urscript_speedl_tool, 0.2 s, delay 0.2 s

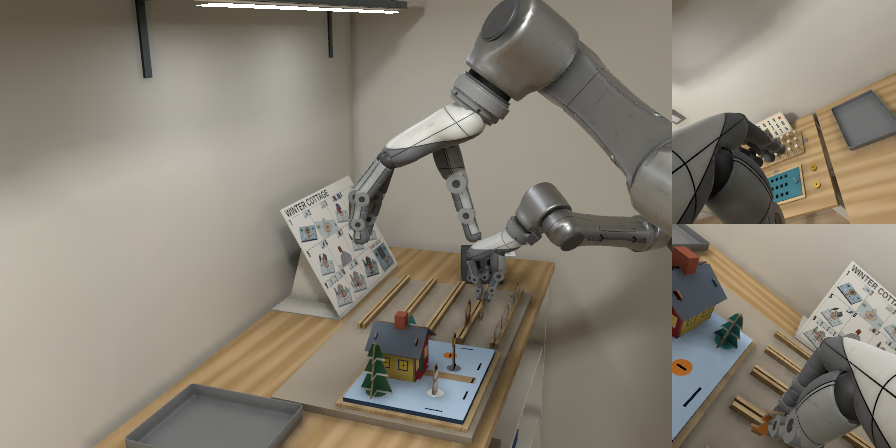R 294 545 1352, -4 100 2, -91 -5 41, 0, tips 17 41 135, 18 55 135, 7 47 72, -10 45 64. L 86 216 740, 0 100 0, 99 0 -13, 104, tips 9 10 133, 25 -112 135, 6 -113 135, -11 -113 131. Base. Camera 1465, -1 27 96, 100 3 0

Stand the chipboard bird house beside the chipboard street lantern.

speedl(in_tool([0.219, 0.085, 0.007, -0.01, -0.01, 0.05]), a=5) # right
rq_move(255) # right
set_thumb([0.000, 0.000, 0.000]) # right
set_index([0.000, 0.000, 0.000]) # right
set_middle([0.000, 0.000, 0.000]) # right
set_ring([0.000, 0.000, 0.000]) # right
speedl(in_tool([0.000, -0.003, 0.001, 0.00, 0.00, 0.00]), a=5) # left
rq_move(0) # left
set_thumb([0.000, 0.000, 0.000]) # left
set_index([0.000, 0.000, 0.000]) # left
set_middle([0.000, 0.000, 0.000]) # left
set_ring([0.000, 0.000, 0.000]) # left
set_base([0.000, 0.000, 0.00])
